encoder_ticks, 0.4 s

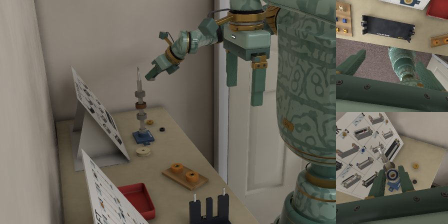R joints 58 65 -60 125 71 -128 -40, 484 -405 264, 53 -55 -65, -72 -69 0, 28. L joints 123 57 -94 108 156 -128 100, 420 278 419, 1 -1 -100, 1 -100 1, 110. Torso joints 366. Base. Camera 722 959 671, -20 -91 -37, -97 23 -4
2711,2783,1362,3471,2855,590,1594,28,3444,2693,979,3280,3824,588,3182,110,366,0,0,2048

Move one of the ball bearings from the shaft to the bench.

2580,2791,1285,3451,2627,753,1601,18,3444,2693,979,3280,3823,588,3183,110,366,0,0,2048
